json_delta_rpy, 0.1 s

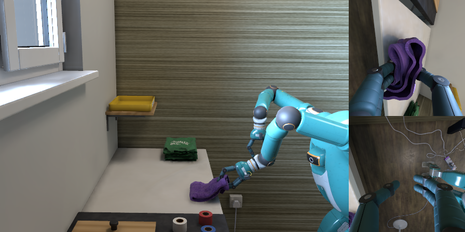R 363 -240 112, 0 0 -100, -100 -1 0, 29, tips 0 -24 145, 12 22 147, -12 22 147. L 598 54 78, 86 -1 -51, 51 0 86, 8, tips 0 14 145, 12 -11 146, -12 -12 145. Base. Camera 826 1517 702, -1 -98 -21, -100 0 1

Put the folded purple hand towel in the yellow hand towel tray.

{"left": {"position": {"x": 5.2, "y": 0.4, "z": 9.1}, "rotation": {"roll": 0.2, "pitch": 0.5, "yaw": 0.1}, "grip": 0.00}}
